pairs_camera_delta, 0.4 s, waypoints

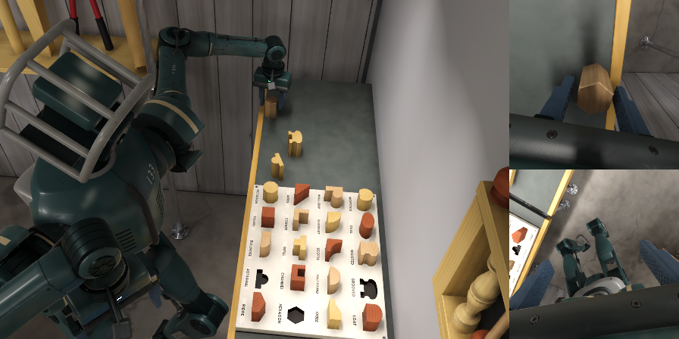R -209 240 802, -1 67 74, -77 46 -43, 110. L 55 -215 1647, -1 67 74, -95 -23 20, 51. Base. Camera 1124, 1 -67 -74

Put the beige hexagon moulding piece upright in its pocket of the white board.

R: position x=+1 y=+0 z=+0 | L: position x=+0 y=+0 z=+0 rotation rx=-0.2 ry=-0.6 rz=-0.5 grip=-28 | base forward=+0 left=+0 turn_left=+0.0
